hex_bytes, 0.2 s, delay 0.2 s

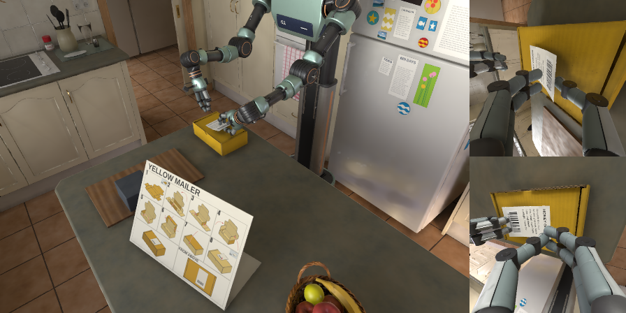R -166 805 1370, 27 90 -35, -55 44 71, 0, tips 0 -6 144, 12 2 146, -12 3 146. L -85 838 1266, -48 64 60, 39 77 -50, 16, tips 0 17 146, 12 -16 146, -12 -16 147. Base. Camera 942, -3 63 78, 100 4 0

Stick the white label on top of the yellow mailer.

7FB8047EF800800800FFF8008008008008008008008008008007F4804800800800DF5800800800800800800800800800800800800
